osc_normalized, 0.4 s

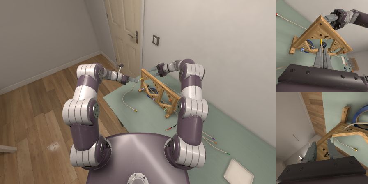R 637 -114 238, 24 78 -57, -48 -42 -77, 36. L 552 15 240, 12 -91 -40, -70 -36 62, 4. Base. Head 0 54. Camera 18 0 825, 59 0 -81, 0 -100 0

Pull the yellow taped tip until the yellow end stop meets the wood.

[0.000, 0.000, 0.000, 0.000, 0.000, 0.000, 0.24, 0.000, 0.000, 0.000, 0.000, 0.000, 0.000, 1.00, 0.000, 0.000, 0.000, 0.000, 0.000]
